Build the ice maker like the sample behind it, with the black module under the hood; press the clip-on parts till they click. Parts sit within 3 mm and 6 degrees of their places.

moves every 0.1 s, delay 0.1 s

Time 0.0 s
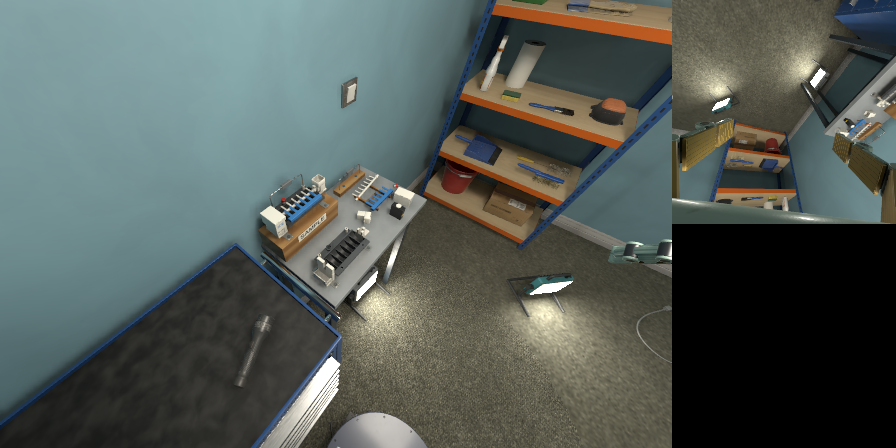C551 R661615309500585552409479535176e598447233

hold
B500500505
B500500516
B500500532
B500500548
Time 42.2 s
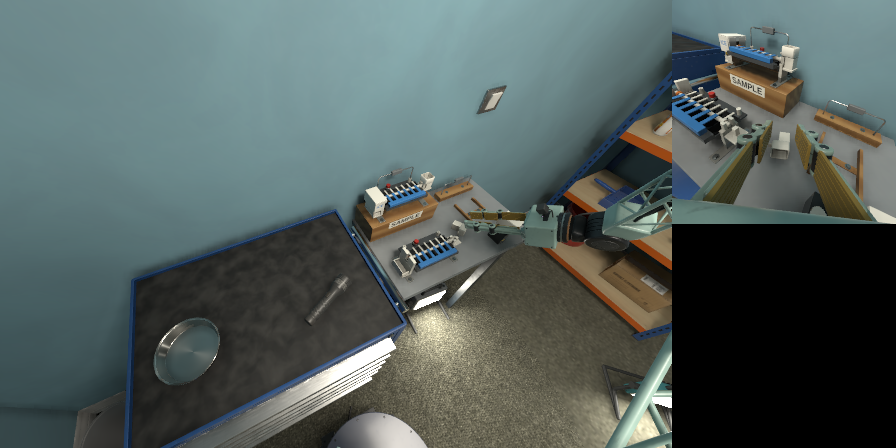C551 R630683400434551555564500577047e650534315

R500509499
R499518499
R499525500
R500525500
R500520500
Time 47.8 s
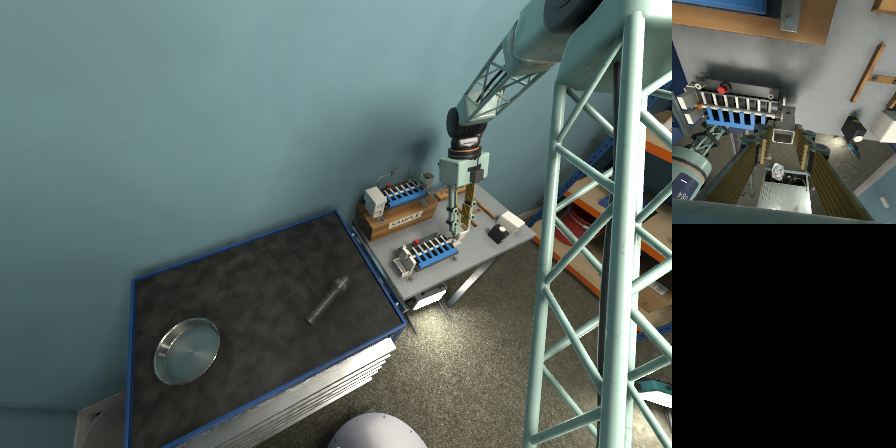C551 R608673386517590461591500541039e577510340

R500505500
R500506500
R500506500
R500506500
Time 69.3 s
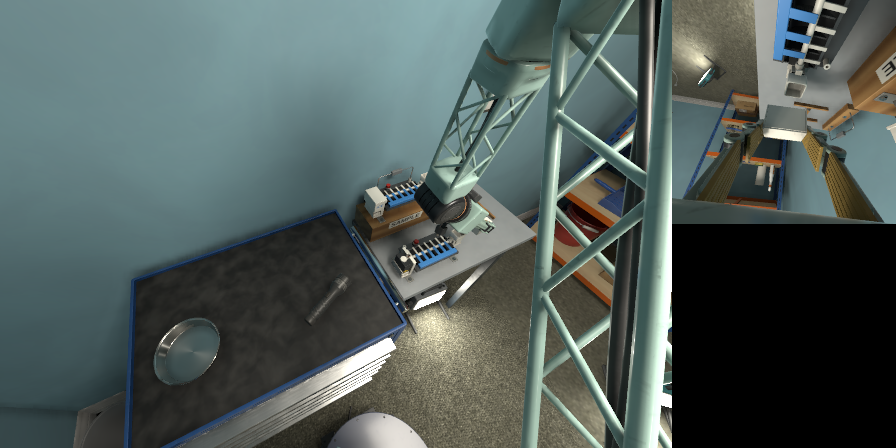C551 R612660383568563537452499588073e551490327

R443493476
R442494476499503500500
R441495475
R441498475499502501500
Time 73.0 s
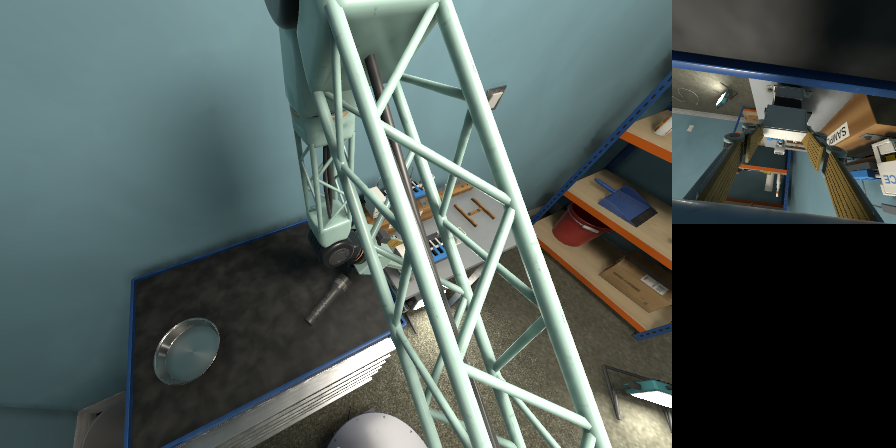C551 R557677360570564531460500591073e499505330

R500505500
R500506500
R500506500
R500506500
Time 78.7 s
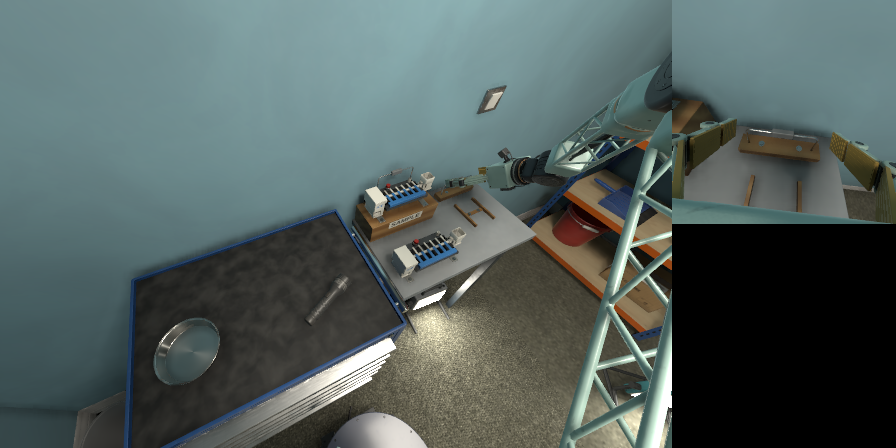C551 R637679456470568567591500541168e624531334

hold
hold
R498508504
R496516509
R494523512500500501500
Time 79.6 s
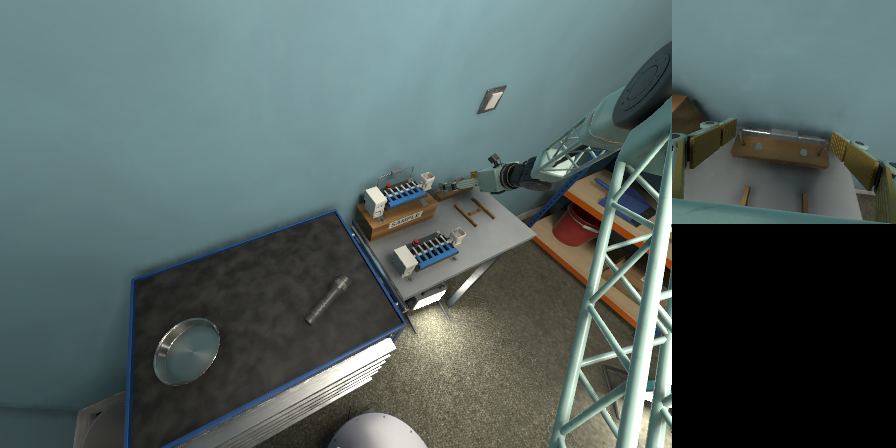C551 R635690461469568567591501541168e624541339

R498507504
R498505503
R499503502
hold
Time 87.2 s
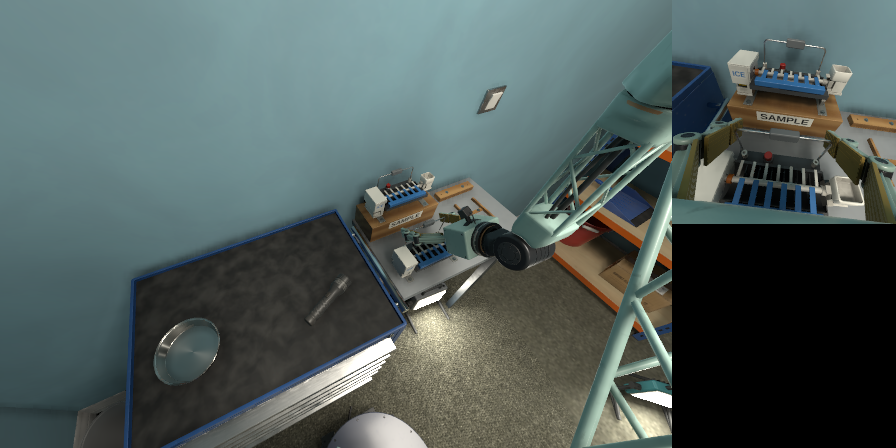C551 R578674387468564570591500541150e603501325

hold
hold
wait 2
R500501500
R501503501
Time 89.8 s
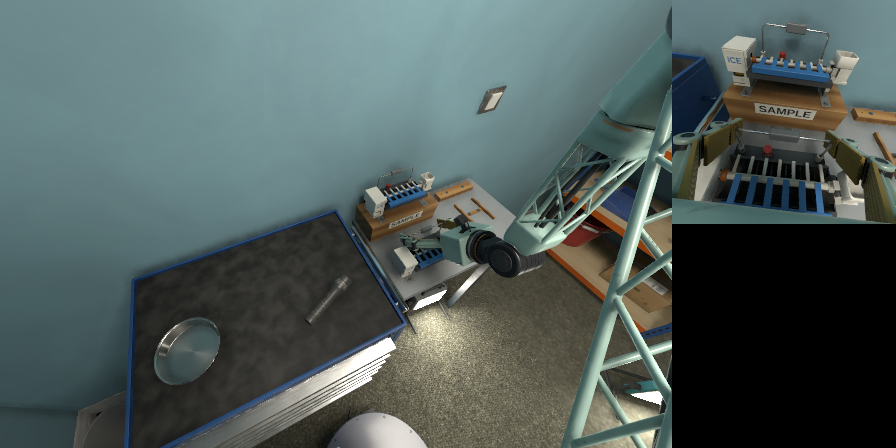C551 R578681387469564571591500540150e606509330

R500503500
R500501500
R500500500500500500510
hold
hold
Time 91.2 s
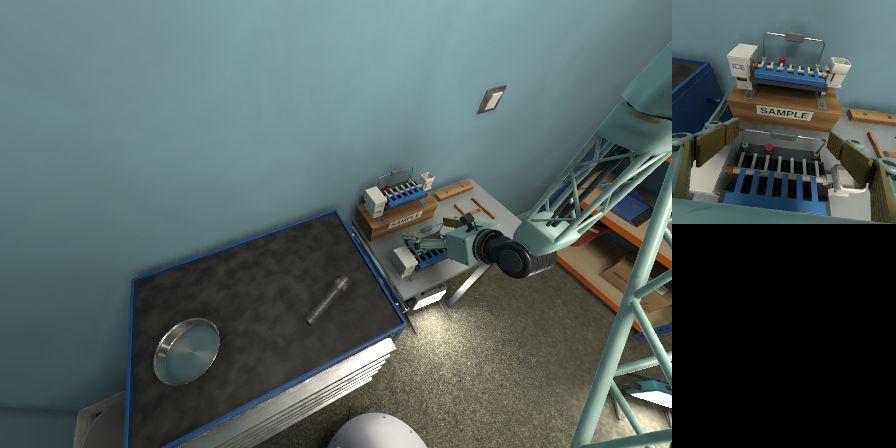C551 R580673382469563571592500540160e606501323

R509468480
R510466479
R509465479
R508469482
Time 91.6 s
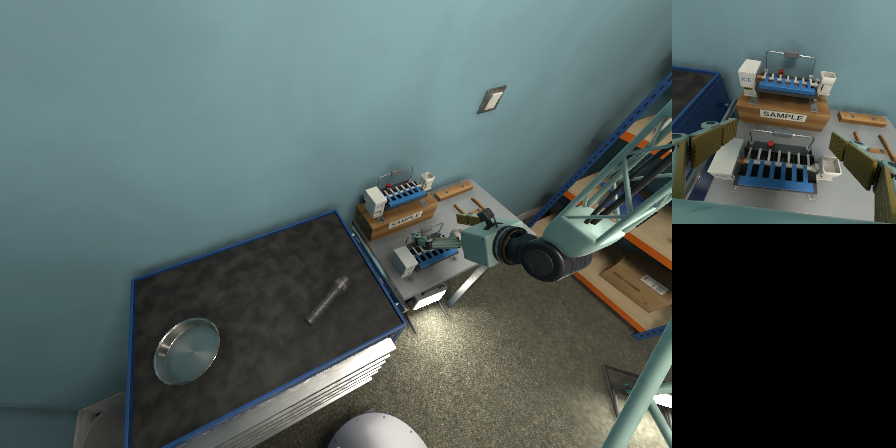C551 R584659374470563571592500540166e607487309

R506476486
R504485492
R503493496
R501498499
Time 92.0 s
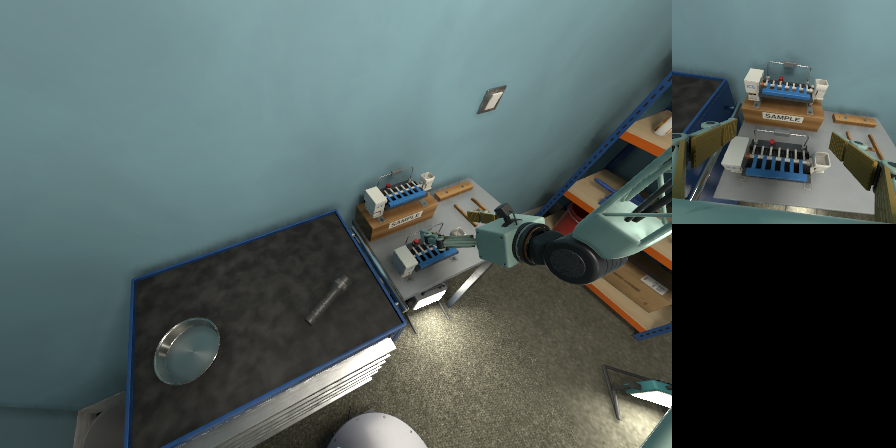C551 R586651369469564571592500540166e606480301

hold
hold
hold
hold
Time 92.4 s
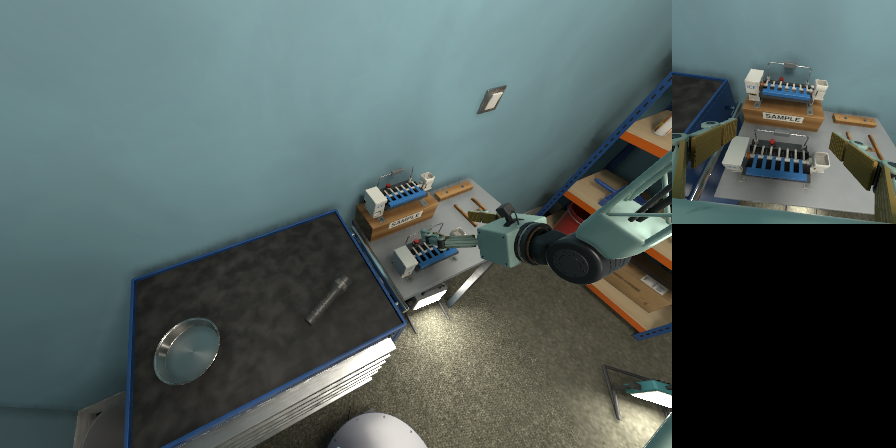C551 R586651369469564571592500540166e606480301

hold
hold
hold
hold
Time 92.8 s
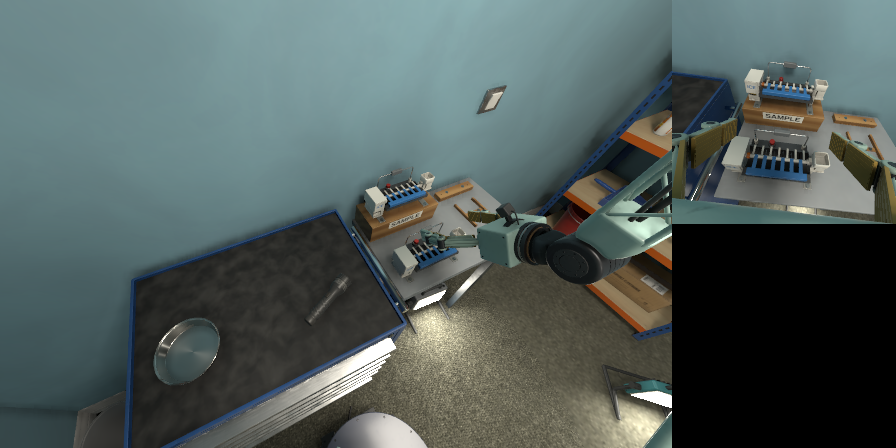C551 R586651369469563571592500540166e606480301

hold
hold
hold
hold
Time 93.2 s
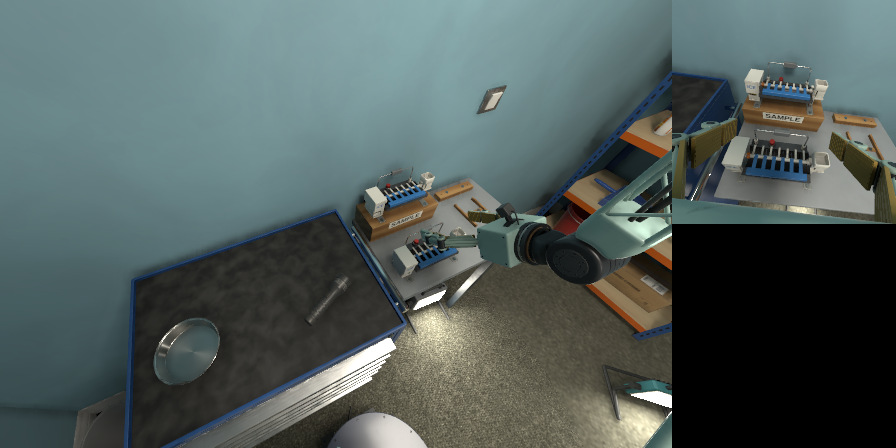C551 R586651369469563571592500540166e606480301

done
